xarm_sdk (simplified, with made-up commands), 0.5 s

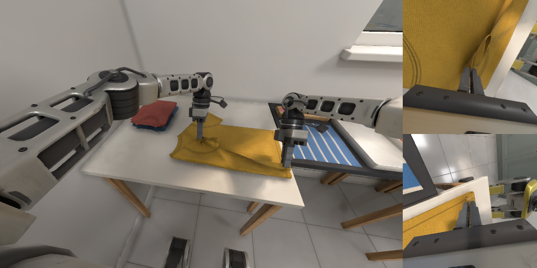R 426 -231 38, -64 0 -77, -77 -1 64, 5. L 507 86 44, -39 -1 -92, -92 -1 39, 4. Base. Camera 121 14 439, 70 12 -70, 17 -99 0
right.set_servo_cartesian([426.3, -230.7, 38.1, 140.0, 0.2, -89.4])
right.set_gripper_position(35)
left.set_servo_cartesian([506.6, 86.5, 44.1, 156.8, -0.1, -89.1])
left.set_gripper_position(34)
base.move(0.0, 0.0, 0.0)

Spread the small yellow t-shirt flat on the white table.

right.set_servo_cartesian([425.2, -230.1, 35.9, 139.9, 0.2, -89.4])
right.set_gripper_position(45)
left.set_servo_cartesian([494.5, 92.0, 43.9, 153.4, -0.1, -89.1])
left.set_gripper_position(51)
